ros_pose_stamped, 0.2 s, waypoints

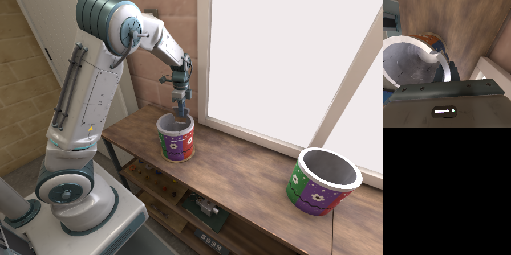R 541 21 159, -5 -2 -100, 94 35 -6, 13. Camera 35 -432 579, 63 50 -60, 61 -80 -2
pose: {position: {x: 0.5412, y: 0.0209, z: 0.1590}, orientation: {x: -0.570, y: -0.821, z: 0.023, w: 0.017}}
gripper: {position: 0.0126}

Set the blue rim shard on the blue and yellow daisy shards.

pose: {position: {x: 0.5402, y: 0.0198, z: 0.1582}, orientation: {x: -0.566, y: -0.824, z: 0.022, w: 0.018}}
gripper: {position: 0.0000}
